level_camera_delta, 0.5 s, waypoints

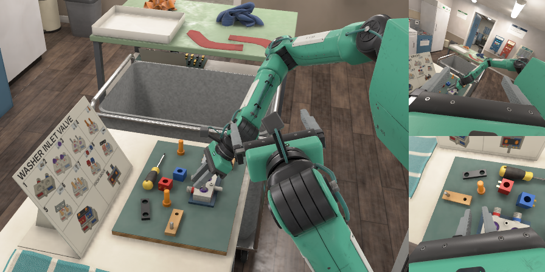R 11 912 1074, -61 78 -13, -20 0 98, 23. L 127 433 663, -8 7 99, 97 -21 10, 110. Base. Camera 1028, 2 57 82, 100 -4 0

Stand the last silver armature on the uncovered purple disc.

R436522392500525501500 L500500498500500500500 B500500500
